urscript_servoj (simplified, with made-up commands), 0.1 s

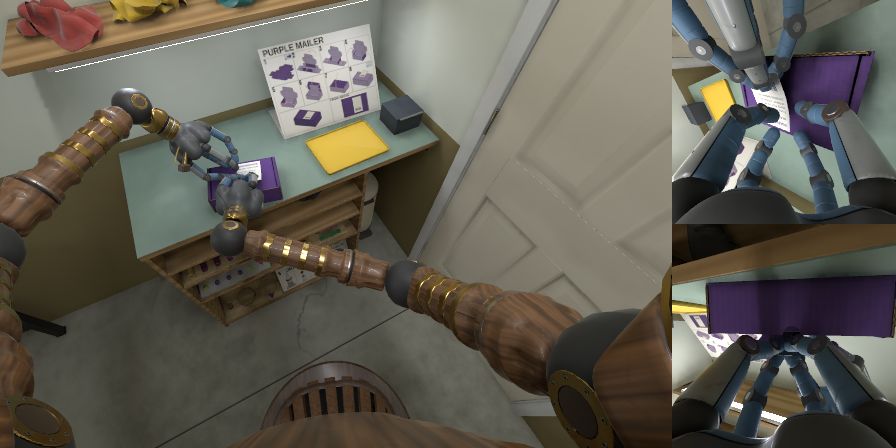R joints 0 31 -70 91 -35 -79 28, 730 188 952, 93 0 -37, 27 71 65, 1, tips 0 -10 178, 11 0 179, 1 11 179, -10 0 179. L joints 49 68 -85 73 99 -73 -22, 795 237 961, 4 -57 -82, -75 53 -40, 38, tips 0 36 184, 22 0 179, 0 -22 179, -36 1 184. Torso joints 414. Base. Head -7 57. Camera 106 -4 1645, 53 -7 -84, -13 -99 0
right: servoj([0.0012, 0.5471, -1.2206, 1.5871, -0.6122, -1.3776, 0.4876])
right: rq_move(253)
right: set_thumb([0.000, -0.010, 0.178])
right: set_index([0.011, 0.000, 0.179])
right: set_middle([0.001, 0.011, 0.179])
right: set_ring([-0.010, 0.000, 0.179])
left: servoj([0.8485, 1.1814, -1.4777, 1.2756, 1.7245, -1.2731, -0.3908])
left: rq_move(205)
left: set_thumb([0.000, 0.036, 0.184])
left: set_index([0.022, 0.000, 0.179])
left: set_middle([0.000, -0.022, 0.179])
left: set_ring([-0.036, 0.001, 0.184])
set_torso([0.414])
set_base([0.000, 0.000, 0.0000])
set_head([-0.1278, 0.9984])

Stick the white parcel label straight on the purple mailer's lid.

right: servoj([0.0018, 0.5469, -1.2212, 1.5901, -0.6126, -1.3794, 0.4862])
right: rq_move(255)
right: set_thumb([0.000, 0.001, 0.172])
right: set_index([-0.006, 0.001, 0.169])
right: set_middle([-0.001, -0.007, 0.168])
right: set_ring([0.008, 0.000, 0.168])
left: servoj([0.7699, 1.1953, -1.4769, 1.2292, 1.7504, -1.2812, -0.4286])
left: rq_move(228)
left: set_thumb([0.000, 0.025, 0.180])
left: set_middle([0.000, -0.023, 0.179])
left: set_ring([-0.035, 0.001, 0.184])
set_base([0.000, 0.000, 0.0001])
